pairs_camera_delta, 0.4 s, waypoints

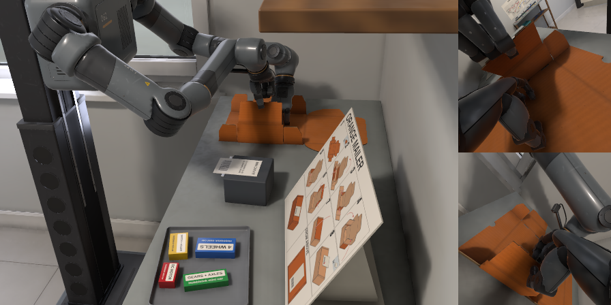R 104 -140 1564, 19 91 37, 21 -40 89, 4, tips 18 31 108, 25 59 108, 6 45 65, -13 42 58. L 158 -82 1663, 6 85 53, 18 -53 83, 28, tips 17 -16 107, 27 -78 110, 6 -44 75, -13 -40 66. Base. Camera 778, -5 -86 -50

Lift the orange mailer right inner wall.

R: position x=+1 y=-6 z=-8 rotation rx=-0.1 ry=-0.1 rz=+0.2 grip=+3 thumb thumb_x=-1 thumb_y=-2 thumb_z=-1 index index_x=+0 index_y=+3 index_z=+1 middle middle_x=+0 middle_y=-1 middle_z=+9 ring ring_x=+0 ring_y=-1 ring_z=+7 | L: position x=-1 y=+10 z=+9 rotation rx=+1.2 ry=+0.1 rz=+0.1 grip=+3 thumb thumb_x=+0 thumb_y=-1 thumb_z=+0 index index_x=+0 index_y=-5 index_z=+4 middle middle_x=+0 middle_y=+0 middle_z=+0 ring ring_x=+0 ring_y=+0 ring_z=+0
